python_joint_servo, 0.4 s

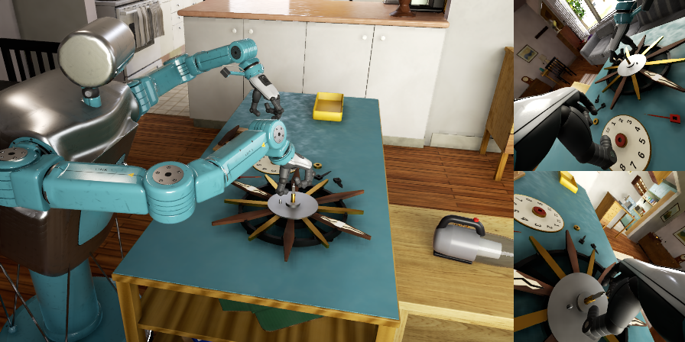R joints 110 -1 -79 65 69 -64 22, 670 117 71, 0 0 -100, 71 71 -1, 27, tips 16 18 106, 16 77 107, 6 43 74. L joints 129 88 -84 113 98 -73 1, 537 393 160, -1 1 -100, -91 42 1, 29, tips 16 -17 107, 16 -77 107, 7 -44 74. Torso joints 52. Base. Camera 772 -873 655, -18 87 -47, 98 21 1
right.servo_j([1.927, -0.023, -1.382, 1.135, 1.197, -1.116, 0.391])
right.gripper.move(0.027)
right.move_thumb(0.016, 0.018, 0.106)
right.move_index(0.016, 0.077, 0.107)
right.move_middle(0.006, 0.043, 0.074)
left.servo_j([2.257, 1.531, -1.458, 1.965, 1.714, -1.277, 0.025])
left.gripper.move(0.029)
left.move_thumb(0.016, -0.017, 0.107)
left.move_index(0.016, -0.077, 0.107)
left.move_middle(0.007, -0.044, 0.074)
torso.move(0.052)
base.move(0.000, 0.000, 0.000)

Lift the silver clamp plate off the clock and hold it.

right.servo_j([1.865, -0.016, -1.409, 1.147, 1.139, -1.064, 0.408])
right.move_thumb(0.016, 0.017, 0.106)
right.move_index(0.016, 0.076, 0.107)
left.move_thumb(0.016, -0.018, 0.107)
left.move_index(0.017, -0.077, 0.107)
